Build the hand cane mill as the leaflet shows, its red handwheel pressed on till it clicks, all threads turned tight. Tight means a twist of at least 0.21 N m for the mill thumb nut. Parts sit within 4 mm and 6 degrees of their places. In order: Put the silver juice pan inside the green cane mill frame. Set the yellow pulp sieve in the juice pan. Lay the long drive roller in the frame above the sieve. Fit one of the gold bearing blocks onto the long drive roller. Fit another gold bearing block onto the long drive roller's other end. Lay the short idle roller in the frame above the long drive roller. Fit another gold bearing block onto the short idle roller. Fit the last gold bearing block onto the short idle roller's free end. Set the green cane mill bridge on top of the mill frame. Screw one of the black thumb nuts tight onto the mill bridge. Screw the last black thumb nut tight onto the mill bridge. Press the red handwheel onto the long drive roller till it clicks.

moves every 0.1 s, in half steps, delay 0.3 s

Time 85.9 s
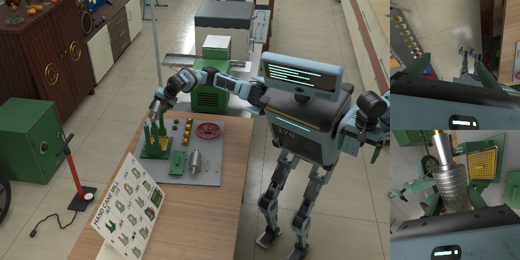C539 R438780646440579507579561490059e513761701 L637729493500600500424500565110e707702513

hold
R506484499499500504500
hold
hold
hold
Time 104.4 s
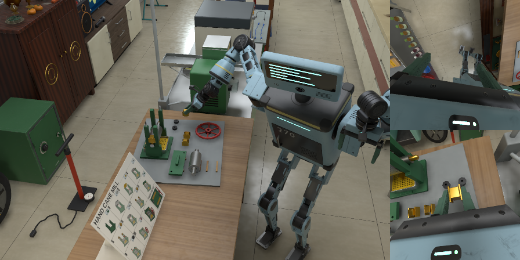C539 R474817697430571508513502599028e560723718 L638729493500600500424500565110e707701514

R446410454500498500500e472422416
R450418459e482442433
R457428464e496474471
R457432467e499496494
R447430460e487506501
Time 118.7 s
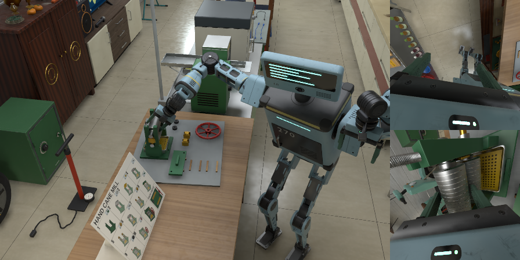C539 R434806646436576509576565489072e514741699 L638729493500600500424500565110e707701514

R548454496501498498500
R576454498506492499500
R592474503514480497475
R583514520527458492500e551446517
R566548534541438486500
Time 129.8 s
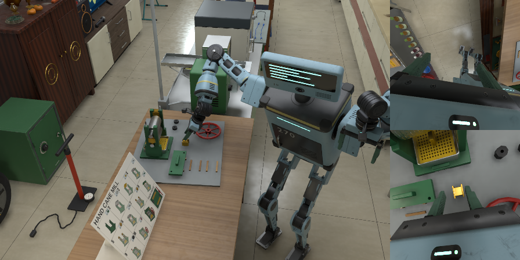C539 R476829651450587504512502599047e522731704 L637729493500600500424500565110e707702514

R498542503
R500526500
hold
hold
R500498500500502500479
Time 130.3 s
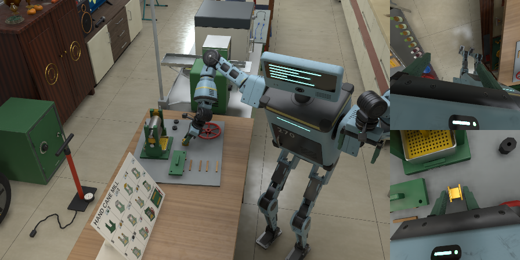C539 R475839652449586505512501599039e518737702 L637729493500600500424500565110e707702514

hold
R500500500
hold
hold
hold
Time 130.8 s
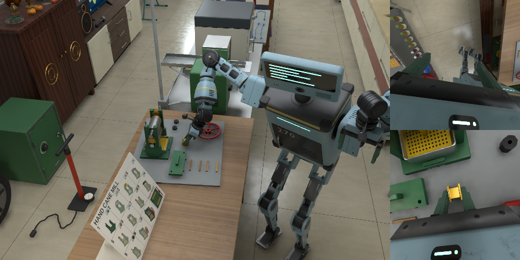C539 R475839652449586506513501599029e518738702 L638729493500600500424500565110e707702514

R500470500
R498436499e529458510
R485410490e535450512
R472398481e531454504
R462396474e523462501
R455400470e514476497
R452402471e505486496
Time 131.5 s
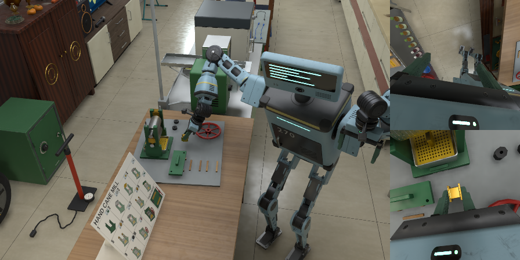C539 R474828651449586505513501599029e522731704 L638729493500600500424500565110e707702514

R453402469e497494493
R448402466500500500500
R443412462
R434422456
R427434451e437558468
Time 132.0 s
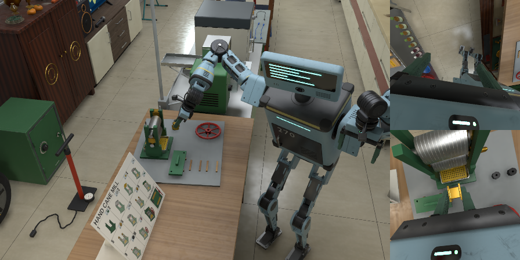C539 R462801644449586505513502599029e526725703 L637729493500600500424500565110e707701514

R437454458e440566467
R449470468e453550469
R456476473e468516469
R456480476499498502500e480476462
R452496482
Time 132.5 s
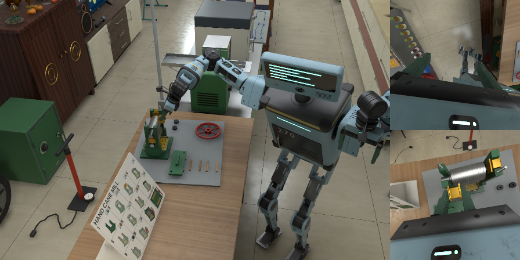C539 R446782633451587505512501599029e513735696 L637729493500600500424500565110e707702514

R452512489
R469512496
R488502499
hold
hold
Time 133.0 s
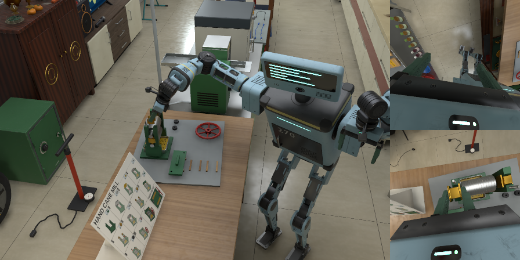C539 R433780628451587505512501599029e507733687 L638729493500600500424500565110e707702514

hold
hold
hold
hold
hold
R503514502
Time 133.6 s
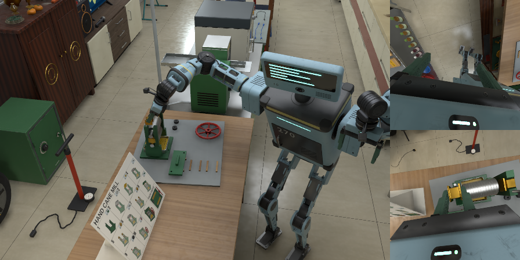C539 R432781628450587504512502599029e506733686 L637729493500600500424500565110e707702514

R506528502
R504532501501500498500
R503526499
R501528498
R501532498
R502532501
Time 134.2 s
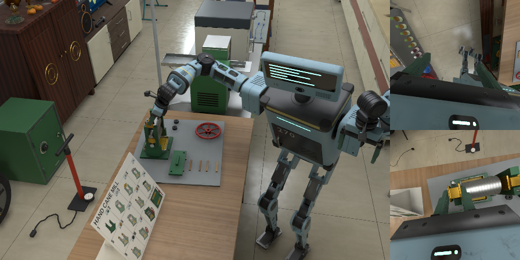C539 R432786628451587505512501599029e506735687 L637729493500600500424500565110e707702514

R502528501
R501518498
R501510498
hold
hold
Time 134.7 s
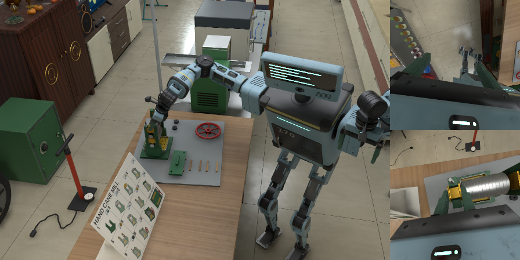C539 R432794628451587505512501599029e505738687 L637729493500600500424500565110e707702514

hold
R500504500498500499511
hold
hold
R500500500
hold
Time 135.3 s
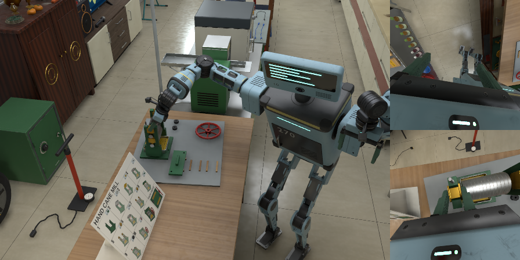C539 R432795628450587504512502599037e505739687 L638729493500600500424500565110e707702514

hold
R523476498
R549456495500502500500
R572452490498510499500
R581470487494520494494
R567510482488538489500
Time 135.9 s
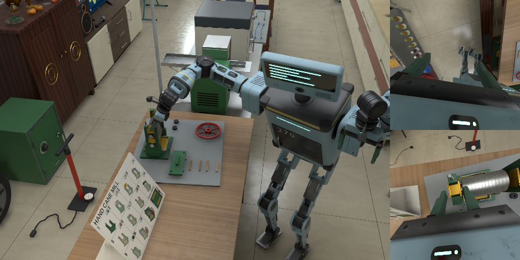C539 R436792627451587504512502599040e505739688 L637729493500600500424500565110e707702514

R543550478484556484500
R532574478481568482500
R528576476481570482500
R531576475478568483500
R532574473478568483500
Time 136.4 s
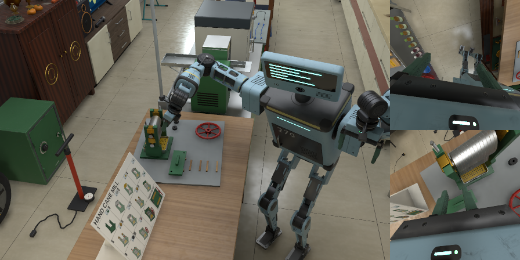C539 R452794623461591511545509589034e506736688 L638729493500600500424500565110e707702514

R532574473478570483500
R531574472479570481500
R530574470479570481500
R530572470480566484500
R526560476483558486500
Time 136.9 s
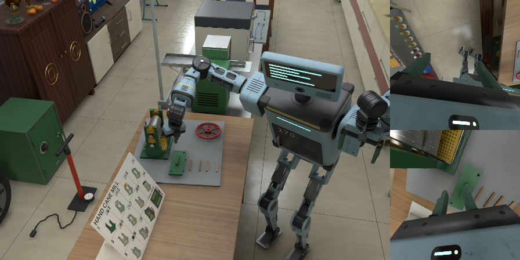C539 R460814616484598510591510541034e500735677 L638729493500600500424500565110e707702514

R519546482486546488500
R511526488492526494500
hold
hold
hold
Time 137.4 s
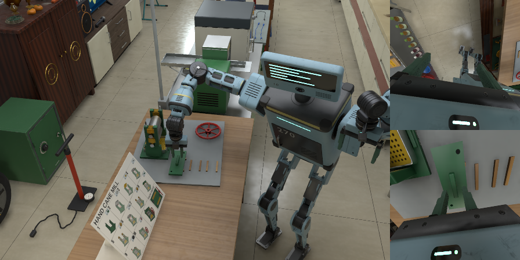C539 R467830609501600499599499489034e497739671 L638729493500600500424500565110e707702514

hold
R496516507500500500492
R493532510501500498500
R494538508
R498532503
R500520500
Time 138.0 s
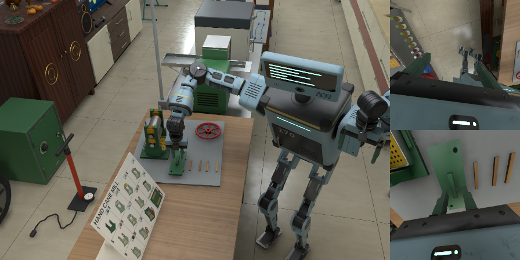C539 R467831609501600498599499488028e497740671 L638729493500600500424500565110e707702514

R500506500
hold
R500500500500500500481
hold
R500500500
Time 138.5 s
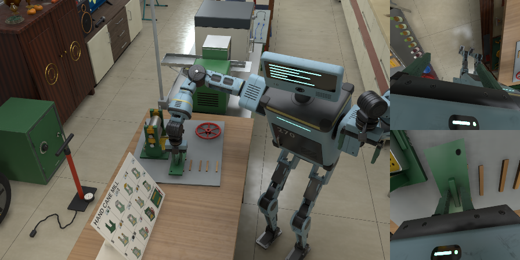C539 R466838610501600499599499488026e495742668 L638729493500600500424500565110e707702514

hold
hold
hold
R500466500
R498430503
R489398512
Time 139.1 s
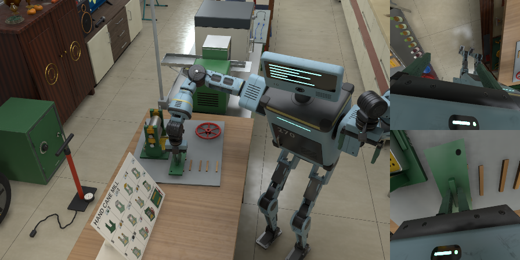C539 R466838610501600499599499488014e495742668 L638729493500600500424500565110e707702514

R483384529
R477382542499500502500
R472388549
R471392550
R471392550
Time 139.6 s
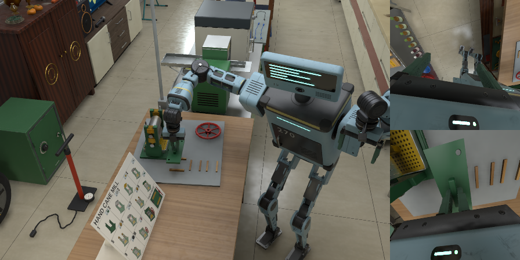C539 R464817615502600499599498488014e499740678 L637729493500600500424500565110e707702514

R471392550
R470392552
R467400560
R464412568
R466450566
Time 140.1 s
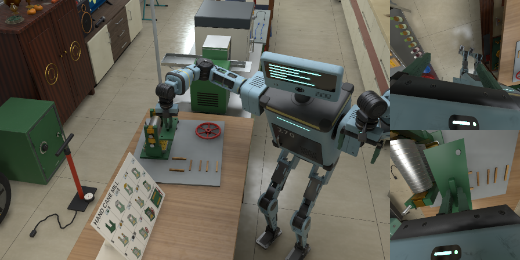C539 R456790629502600498599498488014e504743688 L637729493500600500424500565110e707702514

R469486557
R481502535
hold
hold
hold
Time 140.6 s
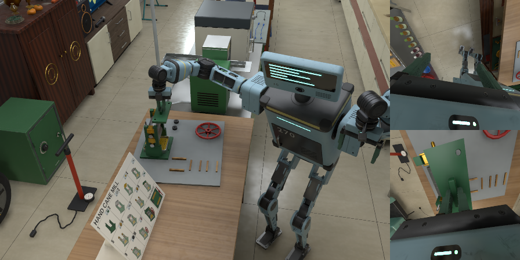C539 R448778645502600498599498489014e506743691 L637729493500600500424500565110e707702514

hold
hold
R502492501
hold
hold
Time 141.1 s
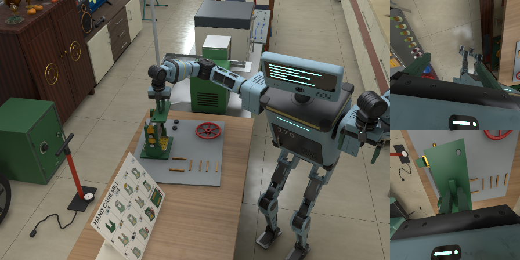C539 R447778645501600498599499489014e506744691 L637729493500600500424500565110e707702514

hold
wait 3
R484496502
R466496504
R456496504
R457496503
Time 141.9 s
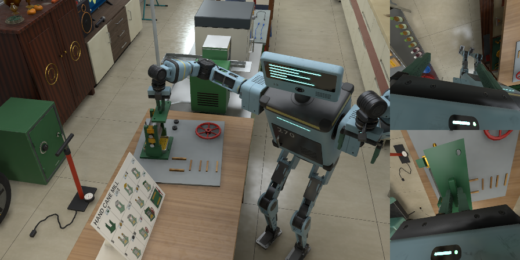C539 R447778645501600498599499489014e506744691 L637729493500600500424500565110e707702514

R464494503
R474494502501500503500
R487498501
R497504501
R500506500
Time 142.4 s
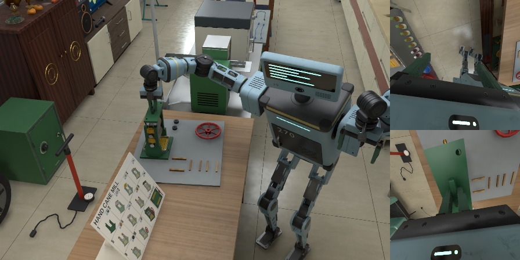C539 R436779646501600498599499488014e504735683 L637729493500600500424500565110e707702514

R502508501
R503512499
R503516499
R503516499
R502516501
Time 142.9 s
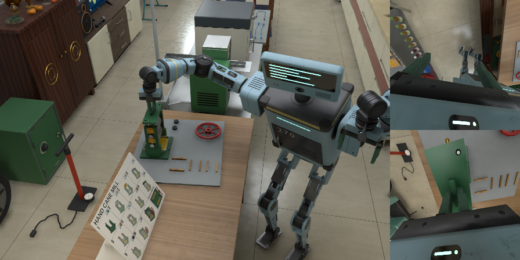C539 R435782647500600498599500488014e503735682 L637729493500600500424500565110e707702514

R500512500
R501506498
hold
hold
hold
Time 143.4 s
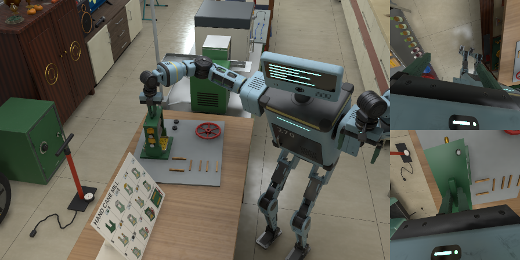C539 R435787647500600498599499488014e503738684 L637729493500600500424500565110e707702514

R502502501500500500514
hold
hold
R500500500
hold
hold
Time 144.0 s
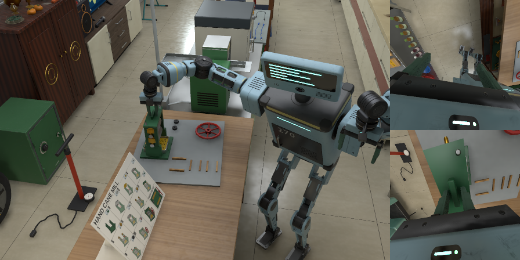C539 R435787647500600498599500488028e503738683 L638729493500600500424500565110e707702514

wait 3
R500502500
hold
R500502500
hold
hold
R502470508500498500500
R507444522500496500518
R524456554499486502500e513548542
